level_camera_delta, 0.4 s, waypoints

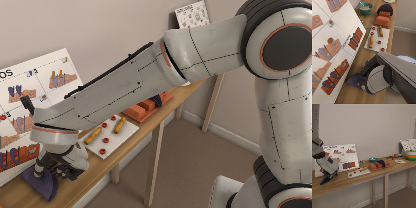R -271 587 409, -60 79 -13, 49 50 72, 13, tips 21 49 177, 34 82 178, 9 85 178, -14 57 94, -31 56 85. Base. Camera 1491, 6 60 79, 100 -9 0

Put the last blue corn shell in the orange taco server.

R500501499500500500487t500507500i499491499m500492500r500500500l500501499 B500500500
